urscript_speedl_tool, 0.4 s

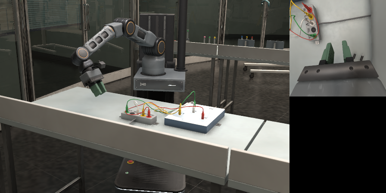R -202 439 1513, 50 82 -28, -48 0 -88, 26. Base. Camera 598, 0 29 96, 100 -1 0

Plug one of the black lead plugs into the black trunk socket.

speedl(in_tool([-0.191, 0.193, -0.047, -0.95, 0.75, 0.94]), a=5)
rq_move(184)
set_base([0.000, 0.000, 0.000])
